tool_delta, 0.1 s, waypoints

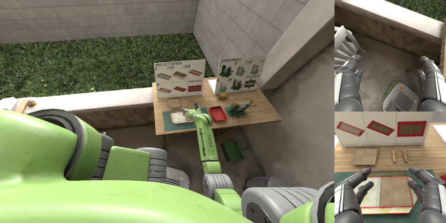R 180 736 467, -9 66 74, 99 0 12, 83, tips 18 -50 147, 18 50 147, -18 50 147, -18 -49 146. L -411 612 173, -20 80 56, 89 -8 44, 126, tips 18 74 147, 18 -74 147, -18 -74 147, -18 74 147. Base. Camera 811, 0 85 52, 100 0 0

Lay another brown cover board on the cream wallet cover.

R516483511501500499499t500499500i500500500m500499501r500500500 L501500501 B500500500
